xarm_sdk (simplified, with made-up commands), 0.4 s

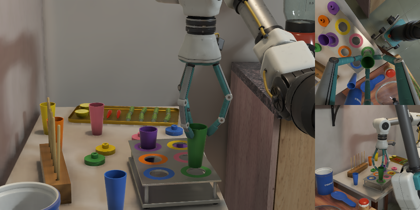R 358 -183 949, 1 0 -100, -25 97 0, 36, tips 0 -24 198, 22 12 199, -21 12 199. Camera 657 807 1301, -20 -94 -28, -98 21 1
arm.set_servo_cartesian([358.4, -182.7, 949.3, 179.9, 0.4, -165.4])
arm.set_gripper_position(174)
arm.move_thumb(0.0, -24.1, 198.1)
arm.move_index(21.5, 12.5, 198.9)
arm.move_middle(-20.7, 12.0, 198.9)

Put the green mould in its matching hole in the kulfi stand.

arm.set_servo_cartesian([355.8, -182.4, 947.7, 179.8, 0.0, -165.5])
arm.set_gripper_position(103)
arm.move_thumb(0.0, -9.3, 193.8)
arm.move_index(1.1, 0.9, 191.3)
arm.move_middle(-0.2, 0.4, 191.7)
